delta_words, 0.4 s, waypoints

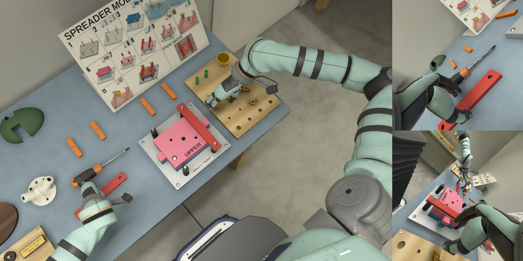R 74 839 389, -1 100 0, -92 -1 -40, 42, tips 13 12 105, 18 67 105, 3 67 106. L -294 949 145, -1 100 1, 68 2 -73, 41, tips 13 -13 105, 18 -66 105, 3 -66 105. Base. Camera 959, 0 94 34, 100 0 0

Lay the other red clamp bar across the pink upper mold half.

R right 61 up 23 away 43 cw 14 tipright 1 open 1t500499500i500500500m500500500 L down 1 tipaway 0 close 1t500500500i500500501m500500500 B500500500
